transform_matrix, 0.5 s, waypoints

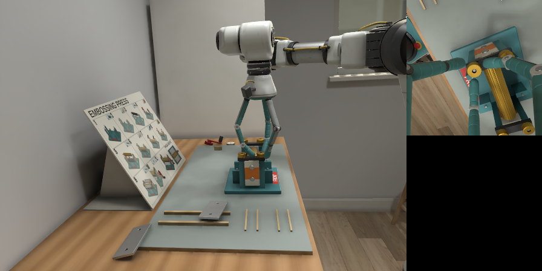R 403 -154 119, 1 0 -100, 48 -88 0, 29, tips 0 -22 199, 18 11 199, -18 10 199. Base. Camera 556 721 379, -1 -97 -23, -100 2 -6
matrix: 0.879 0.476 0.005 0.403 0.476 -0.879 0.001 -0.154 0.005 0.001 -1.000 0.119; gripper: 0.029; thumb: 0.000 -0.022 0.199; index: 0.018 0.011 0.199; middle: -0.018 0.010 0.199
base: 0.000 0.000 0.000

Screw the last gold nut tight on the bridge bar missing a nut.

matrix: -0.195 0.981 0.006 0.403 0.981 0.195 0.000 -0.155 -0.001 0.005 -1.000 0.119; gripper: 0.021; thumb: 0.000 -0.018 0.199; index: 0.015 0.009 0.199; middle: -0.014 0.008 0.199
